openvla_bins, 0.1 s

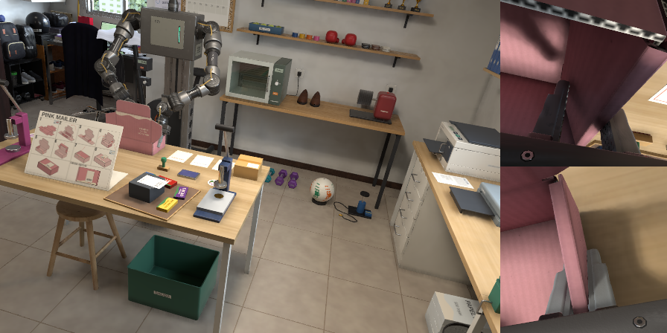R -744 -150 2206, -23 97 -7, -96 -22 18, 9. L -534 -123 2154, -24 97 -8, 96 22 -17, 29. Base. Camera 914, 13 -90 -42

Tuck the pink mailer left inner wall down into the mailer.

128 128 128 128 128 128 0 127 133 130 128 128 128 67 128 128 128
